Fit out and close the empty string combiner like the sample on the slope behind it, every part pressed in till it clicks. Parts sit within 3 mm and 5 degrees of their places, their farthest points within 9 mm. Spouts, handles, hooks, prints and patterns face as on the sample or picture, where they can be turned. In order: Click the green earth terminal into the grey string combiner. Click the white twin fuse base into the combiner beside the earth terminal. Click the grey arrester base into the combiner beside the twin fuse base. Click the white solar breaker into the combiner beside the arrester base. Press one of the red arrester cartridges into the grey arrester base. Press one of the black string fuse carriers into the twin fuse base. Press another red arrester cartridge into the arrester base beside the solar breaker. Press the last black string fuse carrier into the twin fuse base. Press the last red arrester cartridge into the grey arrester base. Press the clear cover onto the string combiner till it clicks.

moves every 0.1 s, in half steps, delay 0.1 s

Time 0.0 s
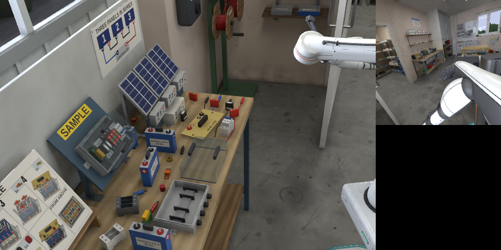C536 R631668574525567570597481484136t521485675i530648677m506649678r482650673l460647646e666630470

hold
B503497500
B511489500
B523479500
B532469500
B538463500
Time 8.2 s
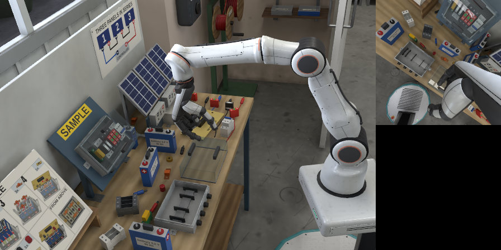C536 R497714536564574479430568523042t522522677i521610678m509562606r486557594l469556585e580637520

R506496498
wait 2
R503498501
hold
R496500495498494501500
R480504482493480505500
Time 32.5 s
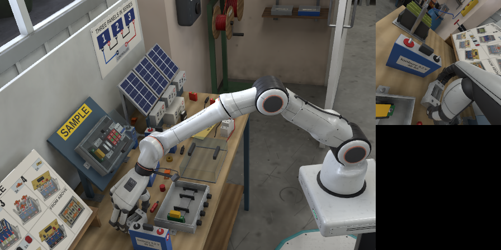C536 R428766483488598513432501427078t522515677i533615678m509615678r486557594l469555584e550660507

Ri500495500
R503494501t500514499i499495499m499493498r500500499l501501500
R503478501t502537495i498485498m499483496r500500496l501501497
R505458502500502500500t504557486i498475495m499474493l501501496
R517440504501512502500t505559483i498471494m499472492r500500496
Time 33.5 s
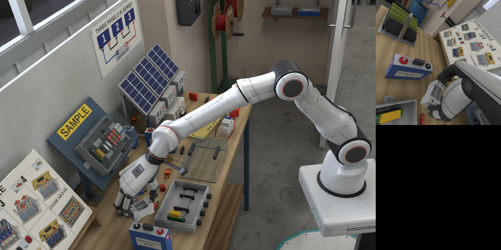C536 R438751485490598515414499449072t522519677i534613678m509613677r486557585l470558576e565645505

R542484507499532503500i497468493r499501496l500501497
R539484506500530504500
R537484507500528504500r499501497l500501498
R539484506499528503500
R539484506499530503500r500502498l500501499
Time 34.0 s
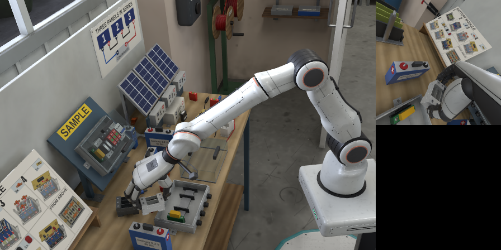C536 R448747487490598515403494475072t522519677i534613678m509613677r486558581l469559573e578638503

R540484508500532500500
R542482507499534498500
R542482509501536497500
R542482509502534495500
R540482510502534493500
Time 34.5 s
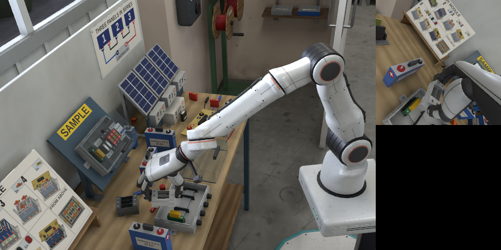C536 R459743489496598517400494507072t522519677i534613678m509613677r486560580l469560572e586634502

R540488508501534491500
R538500509500532489500
R533512506501528491500
R521528505502518493500
R510536503
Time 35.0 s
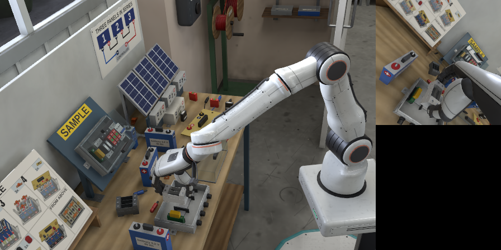C536 R468744491506598516405501532072t522519677i534613678m509613677r486560580l469560572e587634500

R503528503501502497500
R503514501
R503506501
hold
hold
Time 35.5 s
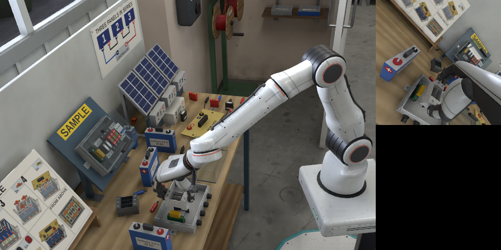C536 R469749491507598517406502533072t522519677i534613678m509613677r486560580l469560572e585635500

R503498501
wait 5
R500500504497500499500
R497504508496500500500
R498520507496500500500
R501536502
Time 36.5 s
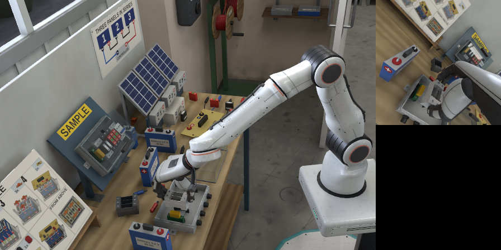C536 R468750492508599515406503533072t522519677i534613678m509613677r486560580l469560572e584635500

R503538501
R503526501
R503518501
R501514502
R501514502
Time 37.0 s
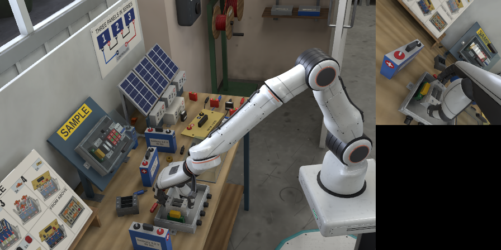C536 R468759492508599514406503533072t522519677i534613678m509613677r486560580l469560572e580637499

R503514501
R503516501
R503516501
R503516501
R501514502t506561481m499471492r500502499
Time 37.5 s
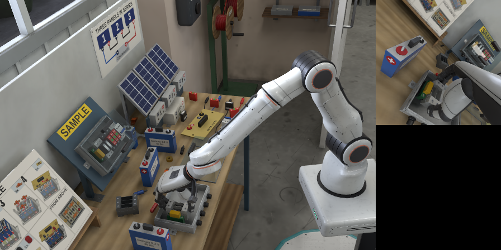C536 R468763492508599514406503533072t521518677i534612678m509612677r486560580l469560572e578638498

R501518502
R501526502
R501532502
R503534501
R503536501
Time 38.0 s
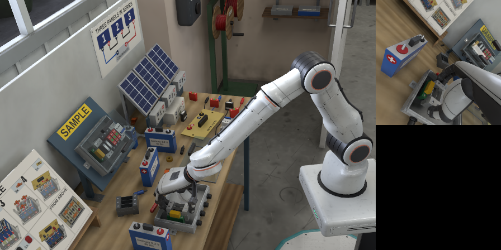C536 R468765492508599514406503533072t520517676i533611677m508611677r486561579l469560572e577639498

hold
R503518503
R503508503
R503506503
R503506503
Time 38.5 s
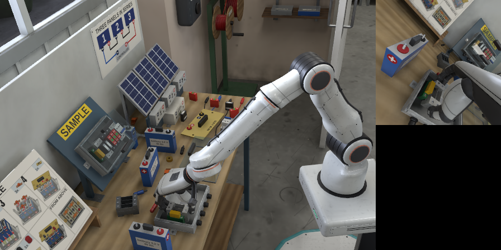C536 R468765492508599514406503533072t520517676i533611678m509611677r486561579l469560572e577639498

hold
hold
R503500503
R503496503
hold
R503496501t505562482i497470494m499471492
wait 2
R503498503t502533495i499485498m500485497
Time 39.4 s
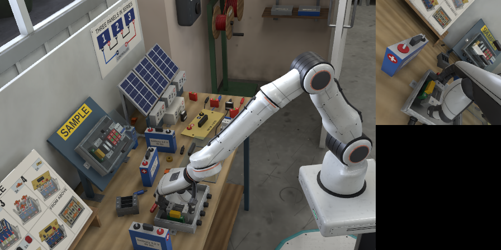C536 R468765492508599515406503533073t521517677i534611678m509612677r486561579l469560572e577638498

Rt500499500i500499500m500499500
R503496501i500501500m500501500
R503492501t500499500i500501500m500501500
R503474501t500499500i500502500m500501500
R499456503501500502500t500498500i500502500m500502500
R483444507503494512500t500493500i500508500m500508500r500498505l501497503
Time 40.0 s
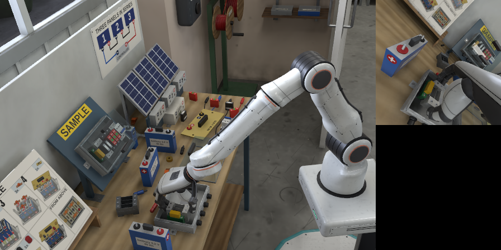C536 R468761492508599515406503533079t521514677i534614678m509615678r486561579l469560572e580637499

R466446511504490520500t500491500i500513500m500513500l500498504
R452462515506488526500t500489500i500516500m500516500r500497510l501497508
R442478517507484529500t501492500i500512500m500512500r500499506l500499505
R430490519508480525500i500505500m500505500r499500505
R419492519511480517500r500500503l501500502
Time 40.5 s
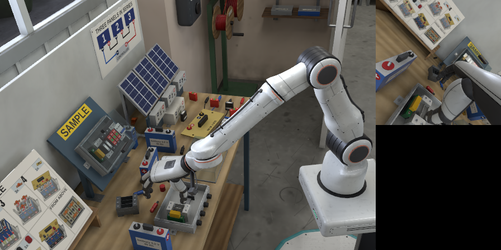C536 R455751495486597519404482521110t521501677i534633678m509633678r486558589l469556580e580637501

R416490521511480506500i500499500m500499500r500500503l501500502
R419490519512480497500r500500503l501500502
R428488520512484491500t500501500r500499502l500500502
R443490514510488487500l500500502
R453490512506490487500r500499501
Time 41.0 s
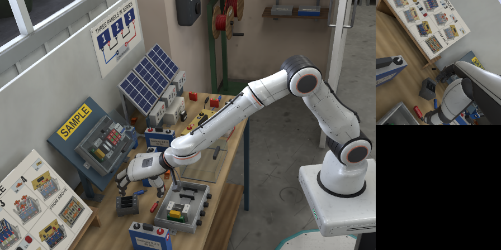C536 R433749500484595526402482503110t522501677i534632678m509632678r486558593l469556583e567645502

R455492511505490485500l501499501
R449502512506488483500
R448514510507486480500
R462528508505490485500
R484536504502494495500
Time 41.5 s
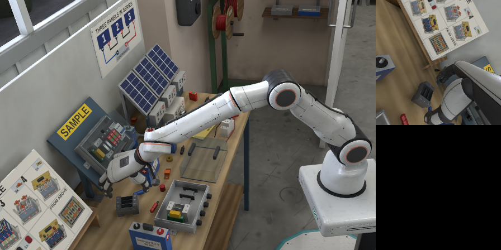C536 R420751503498595531400501492109t522501677i534632678m509632678r486557594l470555584e552658502

R497528503
R501516502501500502500
R503508501
R502506499
hold
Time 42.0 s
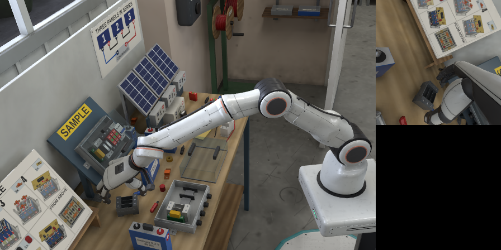C536 R419757503499595531400502491109t522501677i534632678m509632678r486557594l470555584e550660502

R501500502
hold
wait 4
R504506499t500505500i500495500m500495500
R504514499
R504522499t500505500i500496500m500495500
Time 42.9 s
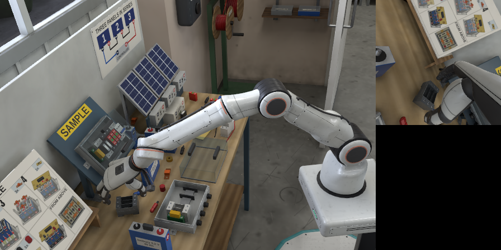C536 R419759503499595531400502490104t522504677i534629678m509630678r486557594l470555584e550660502

R504526500t499505500i500495500m500495500
R503524501t499505500m500495500
R503520501t500505500i500495500m500495500
R503512501t500504500i500495500m500495500
R503508501t500504500i500495500m500495500
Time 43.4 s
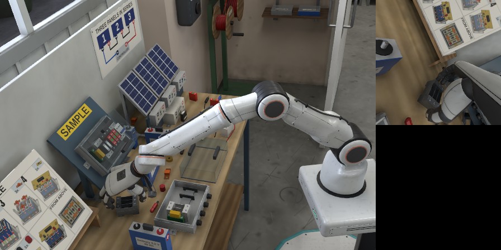C536 R420765503499595531400502491090t521511677i534622678m509622678r486557594l470555584e549662502

Rt500504500i500495500m500495500
Rt500504500i500495500m500495500
Rt500504500i500495500m499500500
Rt500504500i500495500m500502500
Rt500501500i499500500m500499500
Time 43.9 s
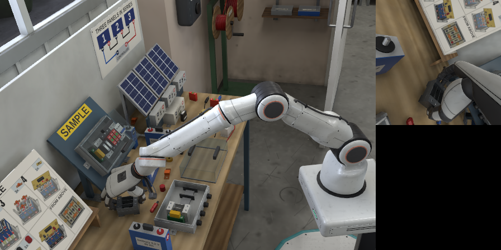C536 R420766503499595531400502490078t521516677i534615678m509618678r486557594l470555584e548662502

Rt501521498i499490499m500488498r500500498l500501498
Rt503544491i498479497m500477495r500500496l501500496
Rt505559483i498470494m499471492r500500496l501501496
R502494499r500500496l501501496
R504480499t505559482i497467493m499469491r500500496l501501496
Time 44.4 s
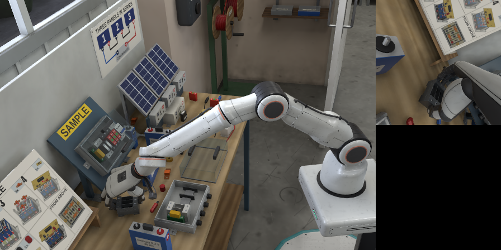C536 R420766503499595531400502490073t521520676i534614678m509614678r486557589l470556580e548662502

R509460496r500500496
R523438489r500501496l500501497
R539424480r500501496l500501497
R557428482500506500500
R574442490500514500500r499501497l500501497
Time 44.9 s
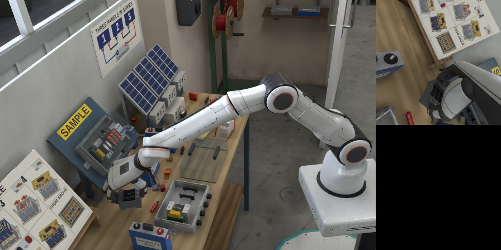C536 R427751499498595531400501492072t522520677i534614678m509614678r486558583l470558575e558652501

R586462500499520498500
R593476506499524498500r499502498
R597484511501526497500
R597486511501526497500
R598486513500528496500r500502498l500501499
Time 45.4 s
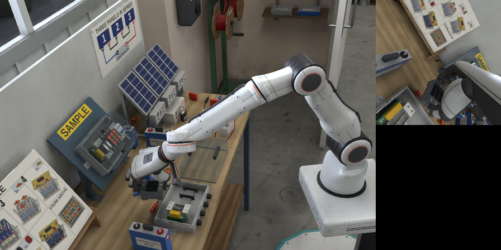C536 R449744500503595531401500510072t522520677i534614678m509614678r486559581l469559573e573641500

R598488513500528496500
R588500510501524497500
R573516510501520497500
R546530508500514496500
R519536503
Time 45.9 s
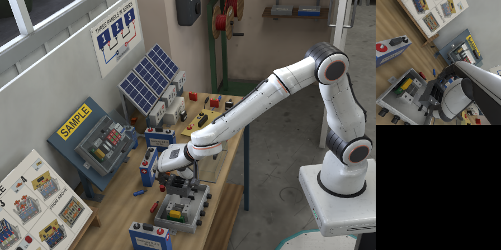C536 R472745503510595529405500532072t522520677i534614678m509614678r486561579l469560572e588634501

R505530502
R503516501
R503506501
R503504501
hold
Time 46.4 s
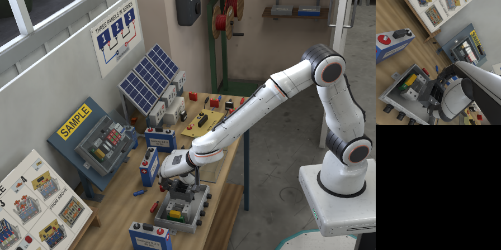C536 R473751503512595529406502533072t522520677i534614678m509614678r486561579l469560572e585635501

hold
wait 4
R501498504
R500502504
R499518503
R501530502
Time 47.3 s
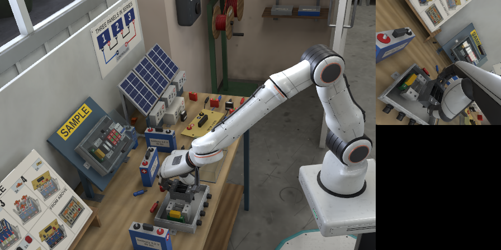C536 R472753504512595529406502533072t522520677i534614678m509614678r486561579l469560572e584635500

R503530501502500499500
R503522501
R502518499
R503518501
R503516501
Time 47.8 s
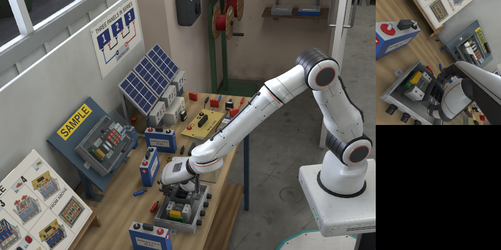C536 R472760503512595530406502533072t522520677i534614678m509614678r486561579l469560572e580637499

R503516501
R503516501
R503516501
R501518502
R501524504
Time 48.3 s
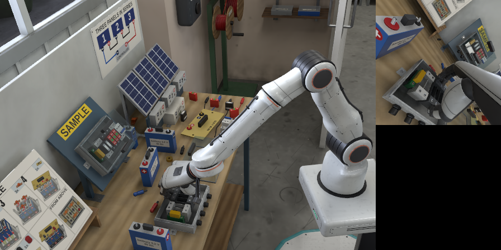C536 R472763503512595530406502533072t520519677i533613678m509613677r486561579l469560572e578638499

R501528504t506560481i498469494m499471492
R503532503
R503530503
R504528505500498500500
R504518505
R504506505
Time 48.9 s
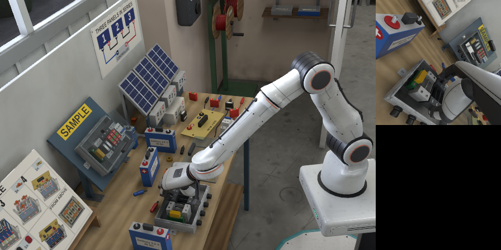C536 R472765503512595530406501533072t518518676i533612678m508613677r486561579l469560572e577639498

R504504505
hold
hold
R503500503
R503494503
hold
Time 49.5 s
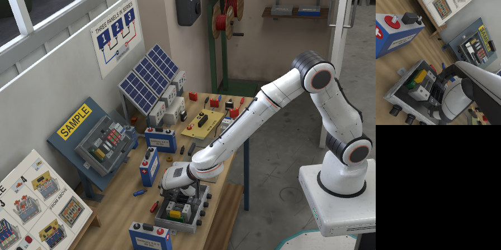C536 R472764503512595530405502533072t520519676i534612678m509613677r486561579l469560572e578638499

hold
R503496503t504547489i498477496m499477494
R503498503t501516499i499492500m500492499
R503496503t500499500i500501500m500501500
R503490503t500499500i500501500
R503476501t499499500i500501500m500501500
R503458501t499498500i500501500m500501500
